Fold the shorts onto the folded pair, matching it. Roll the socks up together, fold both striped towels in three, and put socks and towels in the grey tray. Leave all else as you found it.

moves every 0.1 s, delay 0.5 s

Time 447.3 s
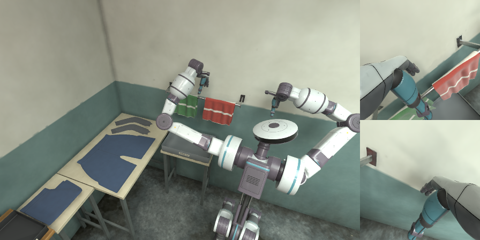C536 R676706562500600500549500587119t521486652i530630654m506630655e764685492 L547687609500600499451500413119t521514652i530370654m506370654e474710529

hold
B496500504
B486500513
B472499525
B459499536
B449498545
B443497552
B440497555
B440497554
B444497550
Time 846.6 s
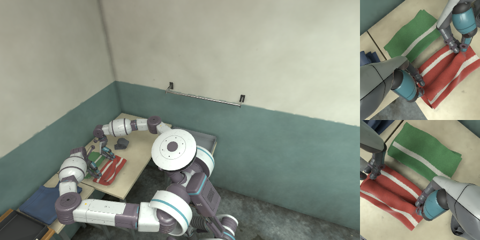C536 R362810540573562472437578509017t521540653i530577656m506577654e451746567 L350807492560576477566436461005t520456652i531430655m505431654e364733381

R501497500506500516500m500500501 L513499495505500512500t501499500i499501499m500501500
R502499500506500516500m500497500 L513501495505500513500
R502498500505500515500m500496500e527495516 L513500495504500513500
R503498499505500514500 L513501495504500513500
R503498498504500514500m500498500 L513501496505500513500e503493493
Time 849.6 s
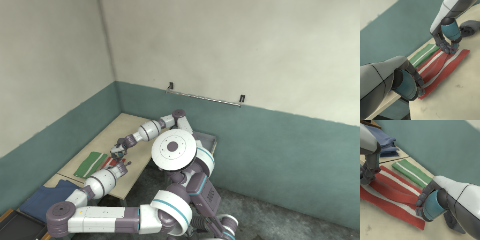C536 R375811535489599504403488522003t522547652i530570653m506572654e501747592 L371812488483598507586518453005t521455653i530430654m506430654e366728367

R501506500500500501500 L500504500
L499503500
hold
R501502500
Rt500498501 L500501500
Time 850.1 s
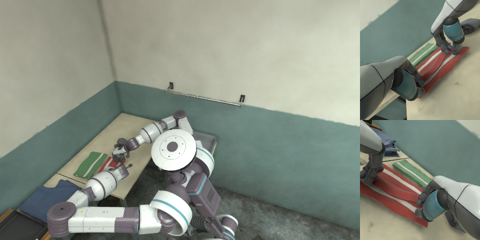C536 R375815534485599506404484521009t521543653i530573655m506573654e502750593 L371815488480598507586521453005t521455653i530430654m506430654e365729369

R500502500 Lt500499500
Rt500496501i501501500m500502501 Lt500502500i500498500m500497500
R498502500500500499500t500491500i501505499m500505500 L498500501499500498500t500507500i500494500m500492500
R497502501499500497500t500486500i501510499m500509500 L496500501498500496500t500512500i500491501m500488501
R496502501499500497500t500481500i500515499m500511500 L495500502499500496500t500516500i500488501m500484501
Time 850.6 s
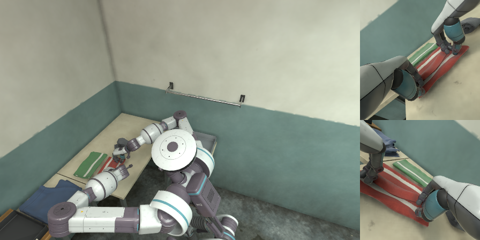C536 R375816534484599506404483521009t521544653i530573655m506573654e503750593 L371816488480598508586521453004t521455653i530430654m506430654e365730369

R496501502499500497500t501478500i500518499m500512500 L496500502499500496500t500518499i500488500m500487500
R497501502t501476499i499519499m500512500 L496500501499500497500t500516499i500489500m500490500
R497502502499500498500t501476499i499518499m500512500 L496500501499500498500t500510500i500489500m500491500
R497502501499500498500t500477499i499510501m500512501 L496500502499500498500t500507501i500489500m500491500
R497502501500500498500t500478498i500507501m500511500 L496500502499500498500t500507501i500488500m500490500
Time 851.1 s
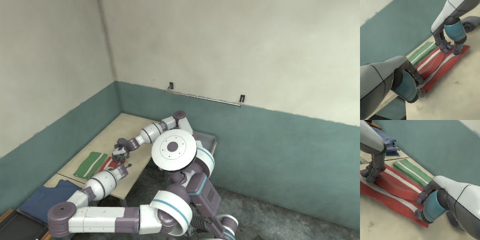C536 R374816535487599505403486522025t521536652i531582654m506581654e501750592 L370816488485599506586516453024t522464653i530421655m506419655e365730368

R497502501t499480498i500507501m500511500 L496500501500500498500t500508500i500488500m500490500
R497502502500500499500t500482498i500507501m500511500 L497500501500500498500t500510500i500489500m500489500
R497501502t499485499i500508501m500512500 L497500501t500511500i500489500m500489500e501496502
R497501502499500499500t499486499i500508501m500511500 L497500502499500499500t500512500i500489500m500488500
R497501502t499491500m500508500 L497500502m500492500
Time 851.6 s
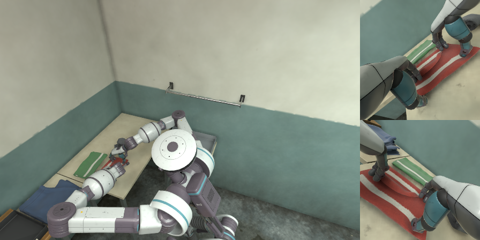C536 R373816535490599503403490522070t522510652i529604653m506597655e499749592 L368816489489599504587512452055t521481653i530406655m506405655e365729368

R497501501t499496500m500506500 L497500501500500499500
R497500501t499503501m500502500 L496500501500500499500
R497500501t500515504i500497500m500497500 L496500501500500499500
R497500502t500527505i500490501m500492500 L497500501
R497501502t501536504i500484501m500489500 L497500501
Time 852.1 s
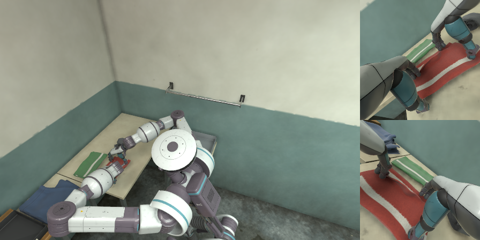C536 R371816536493600502403493522110t522486650i530616655m506615655e497748591 L366816490492600503587509452090t521497653i530387655m506386655e365728368

R497501501t501530501i500486500 L497500501
R496501501501500501500t501517500i500493500m500495500 L497500501
R496502502t500505499i500497499m500495500e499498500 L496500502
R496502501t500502498i500495499m500491499 L496500502
R496501501500500501500t500500499i500497499 L497500501
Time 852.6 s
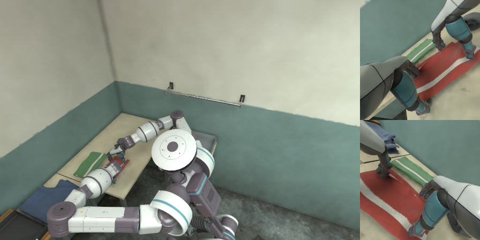C536 R370816537493600502403493522084t521505655i530608656m506610655e496748591 L365816490493600503587508452093t521499653i530386655m506386655e365728368

R497501501t500501499i500497499m500492500 L497500501
R497501501t500501500i500498500 L497500501
R497501501500500501500t500501500m500496501 L497500501
R497501501 L497500501
R497500501i500499500m500498500 L497500501
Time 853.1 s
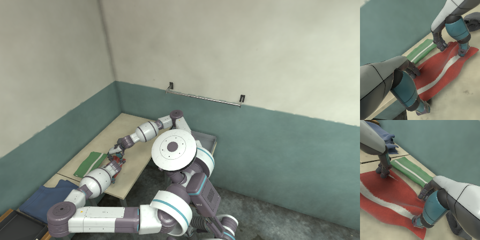C536 R368816537493600503403492522058t522520653i530597655m506599654e495748591 L363816491493600503587508452093t521499653i530386655m506386655e365728368

R496500501m500498500 L497500502500500501500
R496501502 L497500502
R497501502i500499500 L497500501
R497500501 L497500501
hold
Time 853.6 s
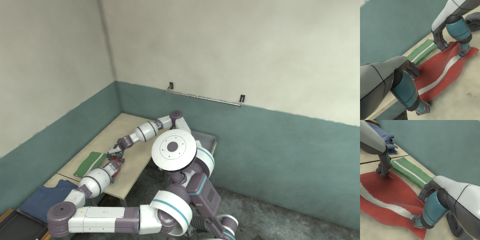C536 R366815538492600503403492522055t522519653i529595655m506593655e494748590 L361816491493600503587508452093t521499653i530386655m506386655e365729368

hold
Rm500499500
hold
hold
R501502500i500499500
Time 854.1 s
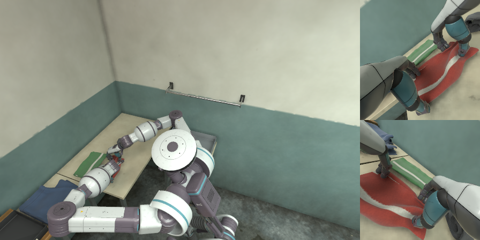C536 R365815538492600503403492522054t522519653i529594655m506592655e493748590 L360816492492600503587508452093t521499653i530386655m506385655e365729369

R502503500499500498500
R501504500498500495500
R499504500498500494500t499501500m500499500
R499503500498500495500
R500503499499500496500
Ri500499500
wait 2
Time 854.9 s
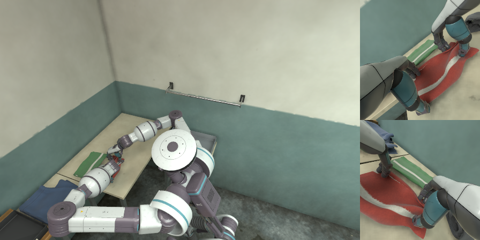C536 R365816538495600501403495522051t522521653i529594655m506591655e492748590 L360816492492600503587508452093t521499653i530386655m506385655e365729368

hold
Rt500498500i500501500m500501500
Rt500490501i500510501m500511501
Rt500481500i500519500m500521500
Rt501480500i500521500m500522500
Rt501482499i501517499m500520499
R500502501t501487499m500514499
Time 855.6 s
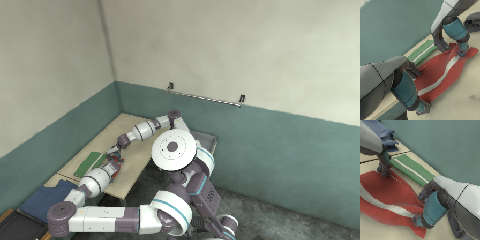C536 R365816538501600500402501522050t521522653i529593655m506591655e490747589 L360816492492600503587508452093t521499653i530386655m506385655e365729368

Ri500502500m500509499
Ri500498500
Rt500506501i500496501m500498500
Rt500520502i500490501m500491501
Rt501532501i499483501m500487501
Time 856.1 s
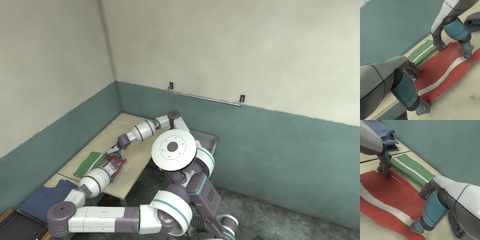C536 R365817538501600500402501522096t521500653i530617655m506616655e490747589 L360816492492600503587508452093t521499653i530386655m506385655e365729368

Rt501533499i499482500m500488500
Rt501521498i500489499m500491499
Ri500492498m500490499
Rt500505498i500492498m500488499
Rt500501499i500495499m500490500
